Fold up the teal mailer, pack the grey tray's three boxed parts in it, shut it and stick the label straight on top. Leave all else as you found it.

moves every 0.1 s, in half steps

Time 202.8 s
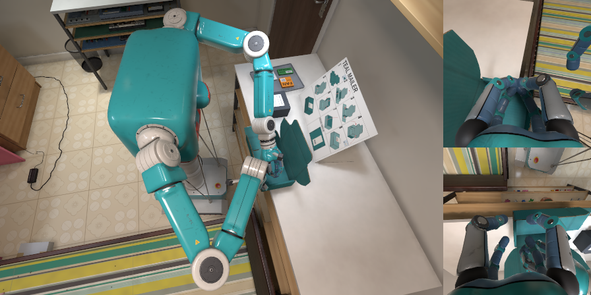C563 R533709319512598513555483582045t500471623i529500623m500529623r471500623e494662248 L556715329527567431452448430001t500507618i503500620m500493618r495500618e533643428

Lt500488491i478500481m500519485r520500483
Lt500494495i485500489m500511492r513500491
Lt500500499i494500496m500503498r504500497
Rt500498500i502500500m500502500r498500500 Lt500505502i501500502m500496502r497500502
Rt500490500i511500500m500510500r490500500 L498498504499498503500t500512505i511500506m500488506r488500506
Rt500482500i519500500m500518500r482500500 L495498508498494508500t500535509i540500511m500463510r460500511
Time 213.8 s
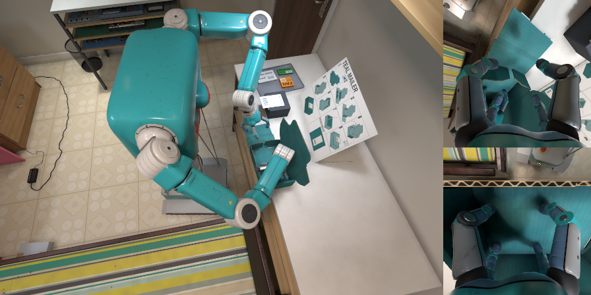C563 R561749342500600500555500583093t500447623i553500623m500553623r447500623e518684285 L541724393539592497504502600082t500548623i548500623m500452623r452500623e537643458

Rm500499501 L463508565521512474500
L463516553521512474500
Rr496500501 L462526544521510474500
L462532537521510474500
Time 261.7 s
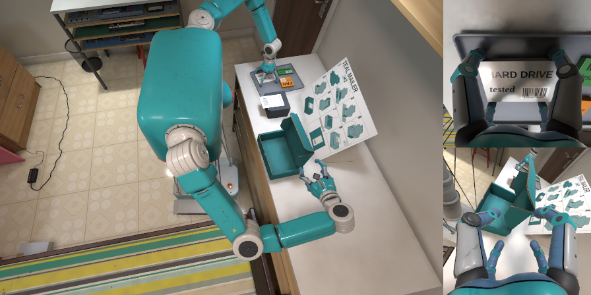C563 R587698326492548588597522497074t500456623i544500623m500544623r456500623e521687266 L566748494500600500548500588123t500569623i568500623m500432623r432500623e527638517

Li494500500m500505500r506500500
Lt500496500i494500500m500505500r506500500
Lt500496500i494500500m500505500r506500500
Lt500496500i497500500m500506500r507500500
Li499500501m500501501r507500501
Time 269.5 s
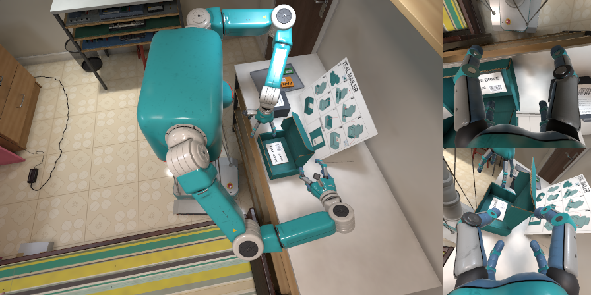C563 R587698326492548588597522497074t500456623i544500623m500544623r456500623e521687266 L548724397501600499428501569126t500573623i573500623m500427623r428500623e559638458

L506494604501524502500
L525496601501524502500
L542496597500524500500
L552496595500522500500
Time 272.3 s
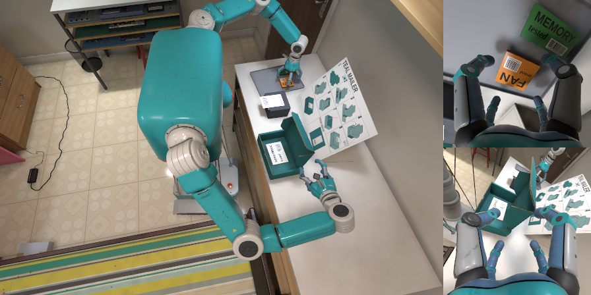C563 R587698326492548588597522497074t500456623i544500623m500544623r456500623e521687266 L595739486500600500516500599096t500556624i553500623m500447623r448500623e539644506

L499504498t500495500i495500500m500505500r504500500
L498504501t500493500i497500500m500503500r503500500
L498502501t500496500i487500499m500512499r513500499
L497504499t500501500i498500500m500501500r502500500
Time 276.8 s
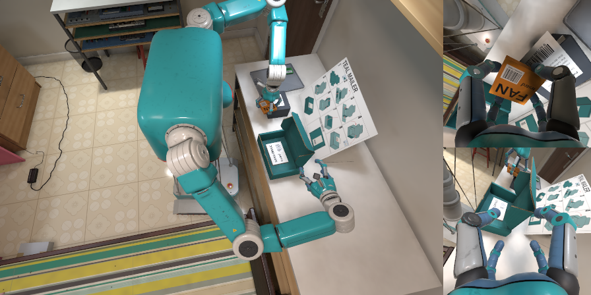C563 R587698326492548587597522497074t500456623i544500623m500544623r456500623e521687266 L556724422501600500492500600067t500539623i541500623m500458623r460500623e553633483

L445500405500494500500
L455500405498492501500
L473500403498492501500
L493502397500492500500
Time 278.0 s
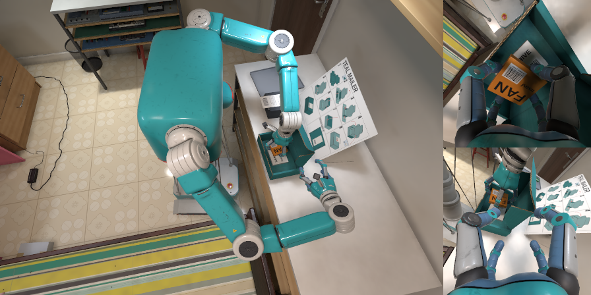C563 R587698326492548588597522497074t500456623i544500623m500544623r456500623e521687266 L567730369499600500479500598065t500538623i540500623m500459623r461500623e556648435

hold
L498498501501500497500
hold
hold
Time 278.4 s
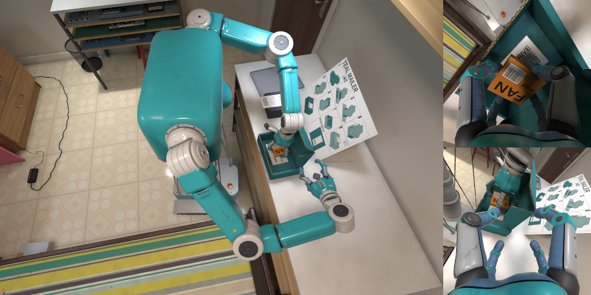C563 R587698326492548588598522497074t500456623i544500623m500544623r456500623e521687266 L568730369500600500480500598065t500538623i540500623m500459623r461500623e556649434

L494526499
L493552497
L494556499i481501496m501519496r518501496
L500546500
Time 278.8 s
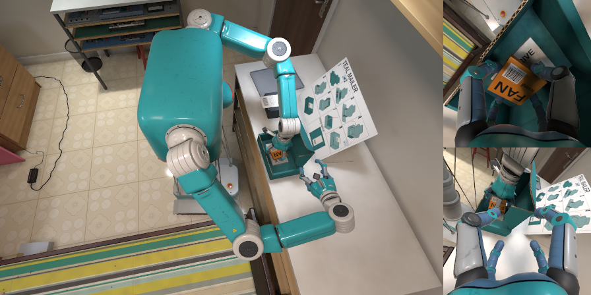C563 R587698326492548588597522497074t500456623i544500623m500544623r456500623e521687266 L567739368500600501479499598065t500538623i540500623m500459623r461500623e554655432

L500536500
L498526501
L499514503
hold
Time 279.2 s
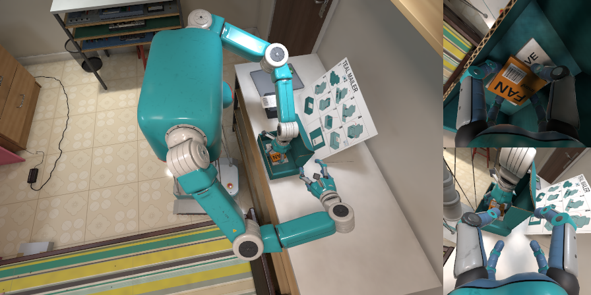C563 R587698326492548588597522497074t500456623i544500623m500544623r456500623e521687266 L568745368501600500479500598065t500538623i540500623m500459623r461500623e553659432

Li481501496m501519496r518501496
Li481501496m501519496r518501496
Lt500491498i486501497m501514497r514501497
L498502501t500497499i495500499m500505499r505500499
Lt500501500i501500500m500499500r499500500e498496494
Lt500502500i502500500m500498500r498500500
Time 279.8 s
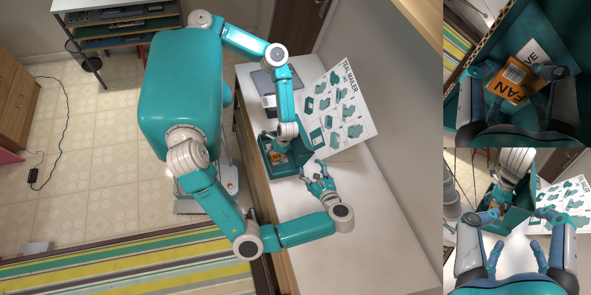C563 R587698326492548588597522497074t500456623i544500623m500544623r456500623e521687266 L568745368501600500479500598067t500539623i541500623m500458622r460500622e553658431

Lt500503500i503500500m500497500r497500500
Lt500504500i504500500m500496500r496500500
L498498501t500513500i512500500m500488501r487500501
L497480499t500514500i513500500m500486501r485500501
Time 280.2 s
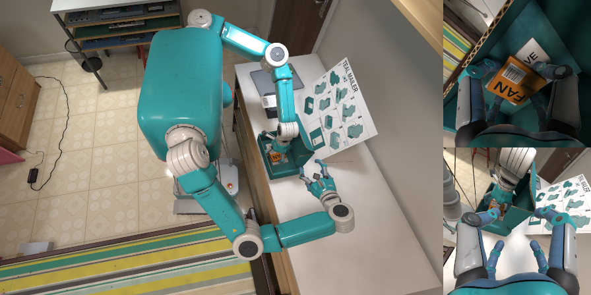C563 R587698326492548588597522497074t500456623i544500623m500544623r456500623e521687266 L568745368501600500479500598077t500545623i545500623m500455622r456500623e553658431

L496460501t500509500i513500499m500486500r487500500
L493438500t500501500i509500499m500497500r497500500
L486428504m500503500r502500500
L465434513i503500500
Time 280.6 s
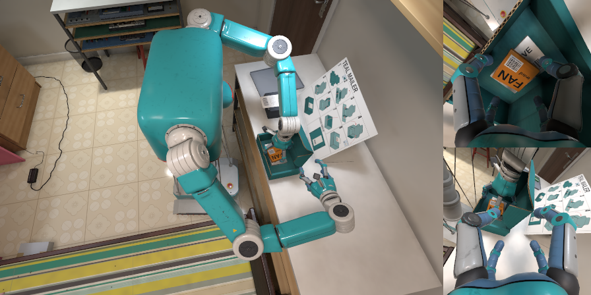C563 R587698326492548588597522497074t500456623i544500623m500544623r456500623e521687266 L566734369501600500480500598094t500553623i557500623m500445623r446500623e555651434

L448448529500498500500i496500500e514452536
L435466550500496500500i494500501e513458546
L432480568500492500500m500501500
L442488583500490500500
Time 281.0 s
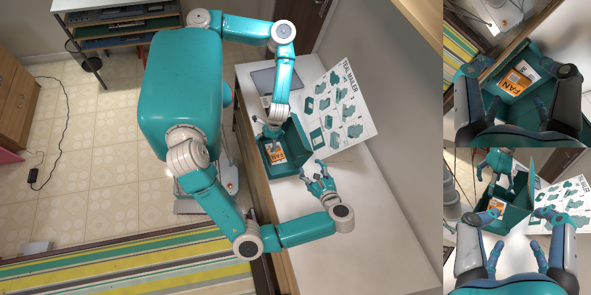C563 R587698326492548588597522497074t500456623i544500623m500544623r456500623e521687266 L554726379501600500476500597091t500552623i553500623m500447623r448500623e558642444

L457490592501488502500
L474492598501484502500
L486494602501484502500e496478593
L502494602500484500500
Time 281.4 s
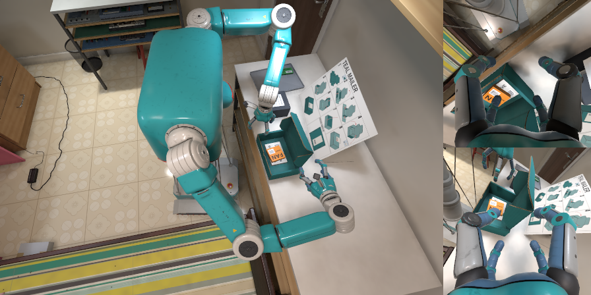C563 R587698326492548588597522497074t500456623i544500623m500544623r456500623e521687266 L547725400501600500466500594091t500552623i552500623m500448623r448500623e558638463

L518494598500484500500
L535494597501484502500
L542496597501484502500
L545496595500484500500e465480582
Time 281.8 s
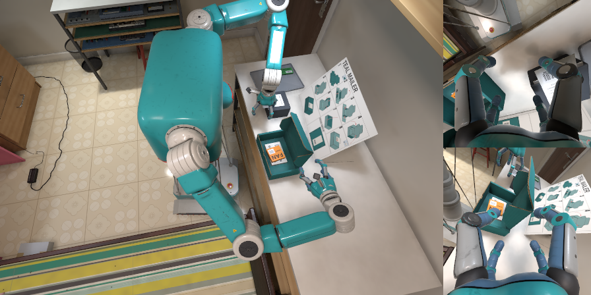C563 R587698326492548588598522497074t500456623i544500623m500544623r456500623e522688266 L554724421500600500455500589091t500552623i552500623m500448623r448500623e553634483

L545496595502486499500
L547494594502486499500
L546496596500484500500
L546498596500484500500
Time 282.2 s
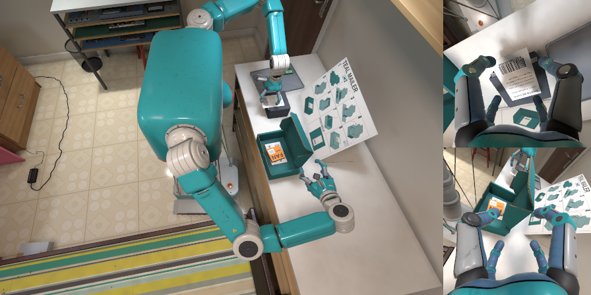C563 R587698326492548588597522497074t500456623i544500623m500544623r456500623e521687266 L564723441500600500445500583091t500552623i552500623m500448623r448500623e544631499

L545500595502484499500
L545502595502484499500e466494539
L545502595500484500500e470494531
L547500594500484500500
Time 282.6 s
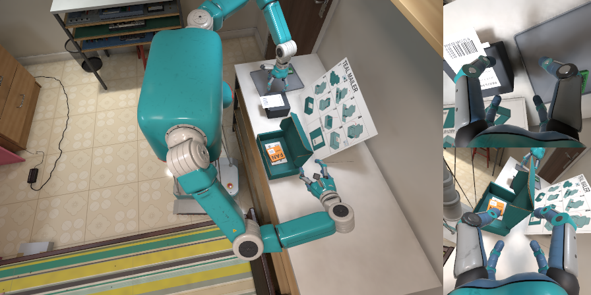C563 R587698326492548588597522497074t500456623i544500623m500544623r456500623e521687266 L574724462500600500435500576091t500552623i552500623m500448623r448500623e536630508

L545502595500484500500
L544506593502484499500
L544512589502486499500
L539518582500486500500
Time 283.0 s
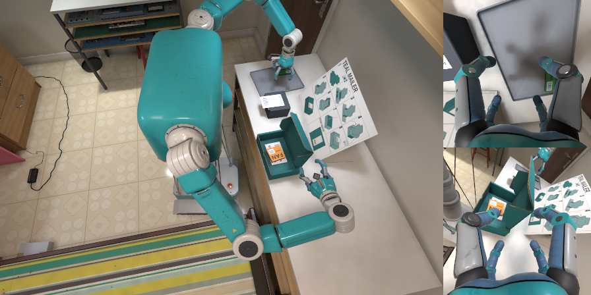C563 R587698326492548588598522497074t500456623i544500623m500544623r456500623e521687266 L583726479500600500428500569091t500552623i552500623m500448623r448500623e532632513

L536524577500486500500
L535530572502488499500
L535532572502488499500e511532491
L535532572499486498500e516538487
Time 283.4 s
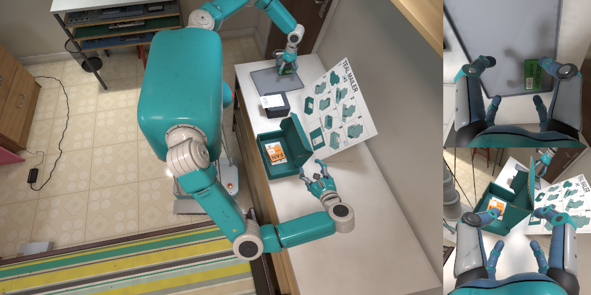C563 R587698326492548588597522497074t500456623i544500623m500544623r456500623e521687266 L591732496500600500421500562091t500552623i552500623m500448623r448500623e533639512

L532528567499488498500
L518516543
L505504516502498499500
hold
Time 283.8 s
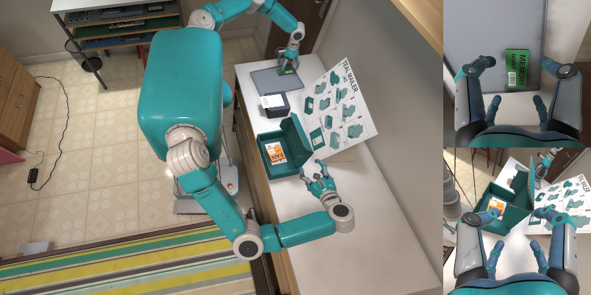C563 R587698326492548587597522497074t500456623i544500623m500544623r456500623e521687266 L596737508500600500417500556091t500552623i552500623m500448623r448500623e535645510

hold
L497516499500502500500t500497500i497500500m500503500r503500500
L496534501t500496500i493500500m500507500r507500500
L496538501500502500500t500484499i476500497m500525497r525500497
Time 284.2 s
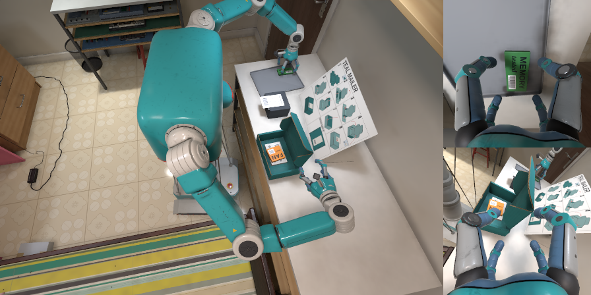C563 R587698326492548588597522497074t500456623i544500623m500544623r456500623e521687266 L596741508500600500418500557086t500550623i549500623m500450623r450500623e535647510

L497532499500502500500t500498500i495500500m500506500r506500500
L498530501500502500500t500503500i506500500m500494500r494500500
L500526500
L498516501
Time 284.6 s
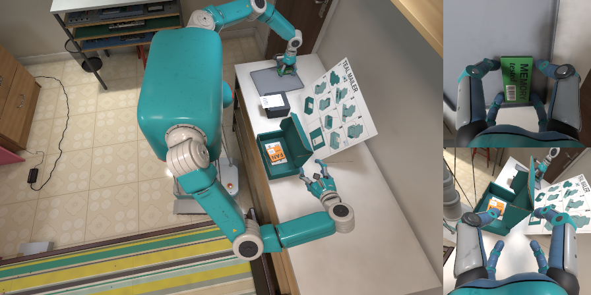C563 R587698326492548588597522497074t500456623i544500623m500544623r456500623e521687266 L596748508500600500419500558080t500548623i546500623m500455623r455500623e536653508

Lm500496500
Li504500500m500497500r497500500
Lr497500500
Lt500495500i496500500m500504500r504500500
L496502498i495500500m500505500r505500500
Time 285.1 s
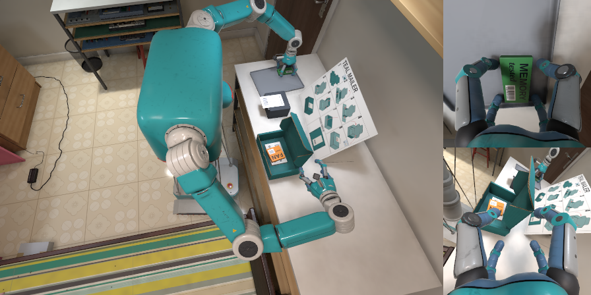C563 R586698326492548588598522497074t500456623i544500623m500544623r456500623e521687266 L596748508501600500419501558082t500548623i547500623m500452623r453500623e536653508

L496498498t500495500
Lt500495500i495500500m500505500r505500500
Lt500495500i495500500m500505500r505500500
Lt500495500i495500500m500505500r505500500
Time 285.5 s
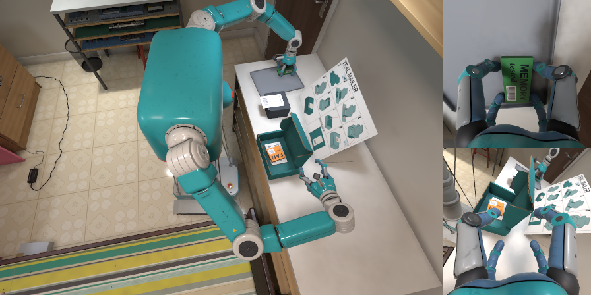C563 R587698326492548588597522497074t500456623i544500623m500544623r456500623e521687266 L596748508500600500419500558070t500541623i541500623m500457623r458500623e536653508

Lt500495500i495500500m500505500r505500500
L498494501t500501500i500500501m500505500r505500500
L496476498t500501500m500501500
L495456492t500495500i494500500m500504500r504500500
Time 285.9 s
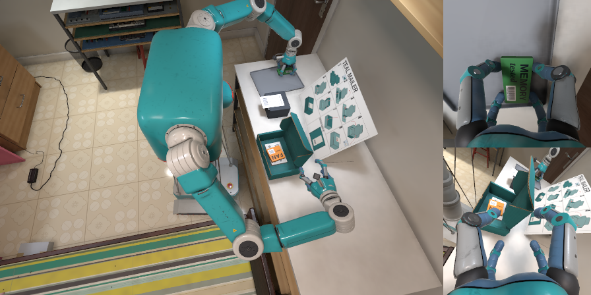C563 R587698326492548588597522497074t500456623i544500623m500544623r456500623e521687266 L596747508500600500419500558066t500540623i541500623m500460623r461500623e536651508

L488440474500506500500t500489498i486500497m500513498r512500498e491444515
L479436457500512500500t500485496i478500494m500521495r520500495
L468442437500520500500t500486496i479500494m500521495r520500494
L460448424500528500500m500513496r513500496
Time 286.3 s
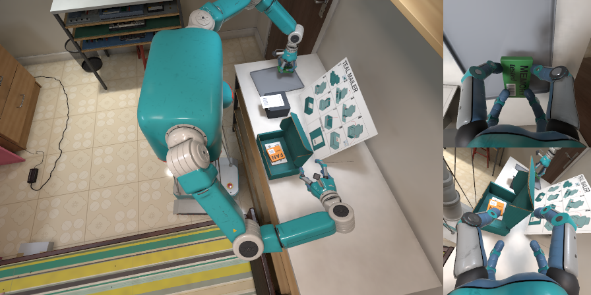C563 R587698326492548588597522497074t500456623i544500623m500544623r456500623e521687266 L592734499501600500424500565047t500536623i538500623m500476620r477500619e533640512

L455452417500532500500m500504499r504500499
L456458414499532503500r500500501
L456468411499530503500m500499501e505470492
L454478408500530500500e513474484
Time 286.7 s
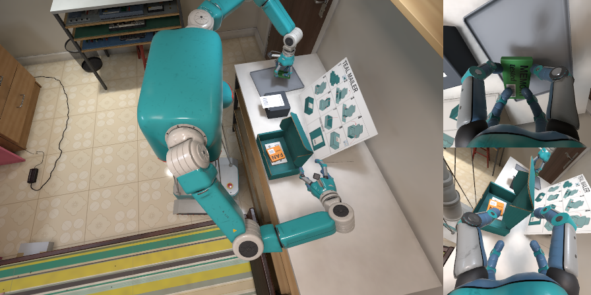C563 R587698326492548588597522497074t500456623i544500623m500544623r456500623e521687266 L583726480500600501441500581043t500536623i538500623m500480619r480500619e532632513

L453486406500532500500e518486481
L450490406498532501500
L452492407498532501500
L453494406498532501500
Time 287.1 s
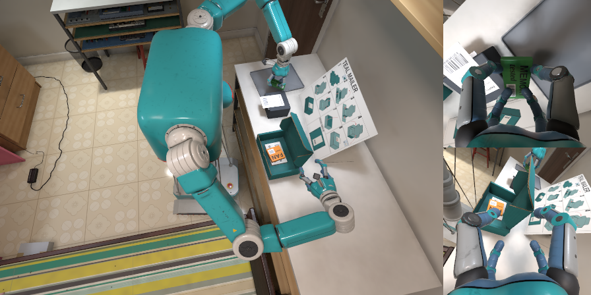C563 R587698326492548588597522497074t500456623i544500623m500544623r456500623e521687266 L572724460500600500462500593044t500536623i538500623m500479619r480500619e536630508

L452494405500530500500
L452494405500530500500e541500449
L450494406498530501500
L450496406498530501500
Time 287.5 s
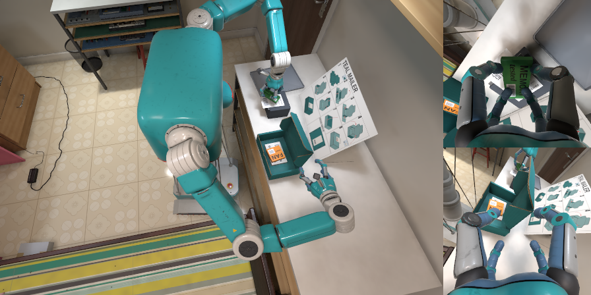C563 R587698326492548588597522497074t500456623i544500623m500544623r456500623e521687266 L563723440500600500484500599044t500536623i538500623m500479619r480500619e545630498

L450500406500530500500
L453500406500530500500
L453500406500532500500e537512418
L453500406500530500500e534508409
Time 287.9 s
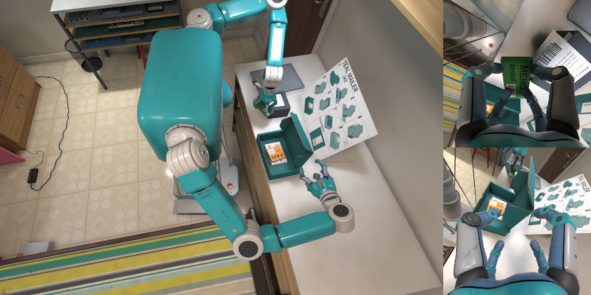C563 R587698326492548588597522497074t500456623i544500623m500544623r456500623e521687266 L554724422500600500504500600044t500536623i538500623m500479619r480500619e554634481

L459500405500530500500
L468500404498532501500
L486500402497532499500
L502502401499532498500
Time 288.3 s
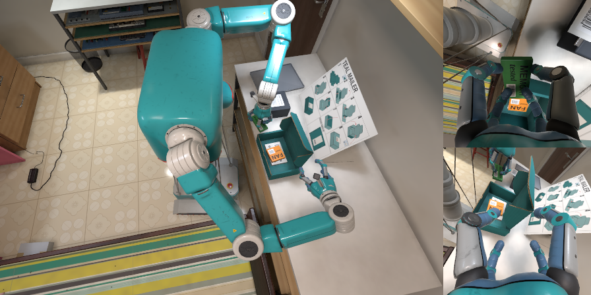C563 R587698326492548588597522497074t500456623i544500623m500544623r456500623e521687266 L547724398500600500530500595044t500536623i538500623m500479619r480500619e559637461

L518502400500530500500
L529504402500528500500
L543506412498524501500
L555510423499518498500
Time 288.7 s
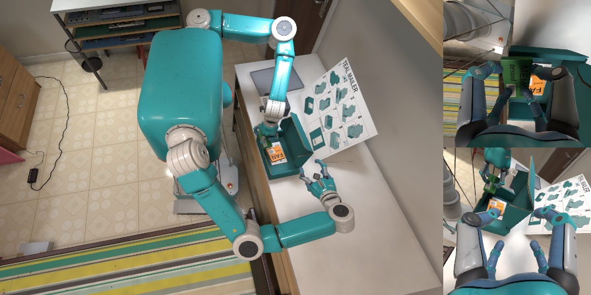C563 R587698326492548587597522497074t500456623i544500623m500544623r456500623e521687266 L552726380500600501548500588044t500536623i538500623m500479619r480500619e558642443

L561516439499512498500
L555520457499508498500
L533512478
L510502493
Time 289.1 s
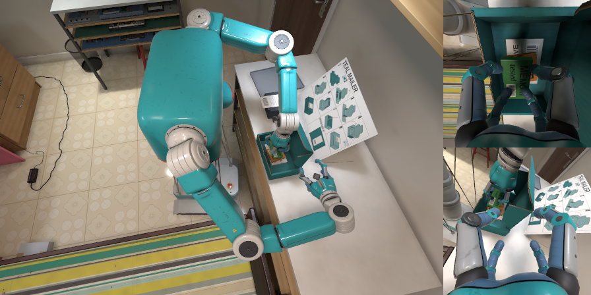C563 R587698326492548588597522497074t500456623i544500623m500544623r456500623e521687266 L564730368500600500555500583044t500536623i538500623m500479619r480500619e556648434

hold
hold
L501514504492500498500e503504512
L503532508483500497500
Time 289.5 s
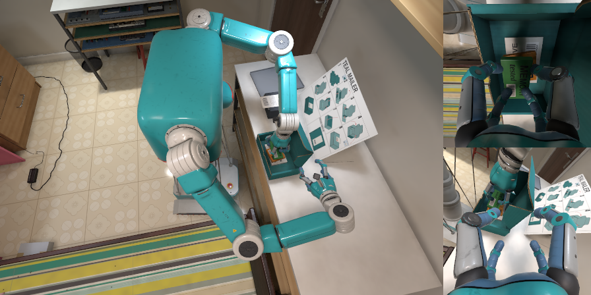C563 R587698326492548588597522497074t500456623i544500623m500544623r456500623e521687266 L564731368501600498555502583044t500536623i538500623m500479619r480500619e556648435

L502536511483500497500
L500528507487500499500
L499522503492500498500
L501518502
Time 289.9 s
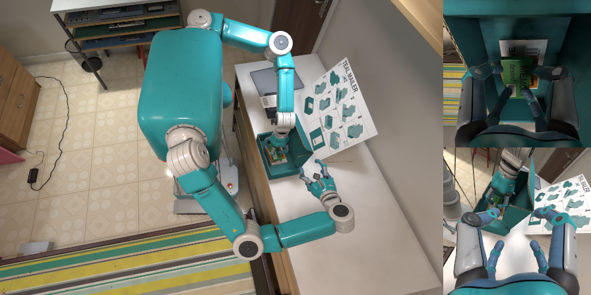C563 R587698326492548588597522497074t500456623i544500623m500544623r456500623e521687266 L565738369502599488555509583044t500536623i538500623m500479619r480500619e556652440

L501508502
hold
hold
Rt500496500i504500500m500504500r496500500 L497500499t500490498i485499497
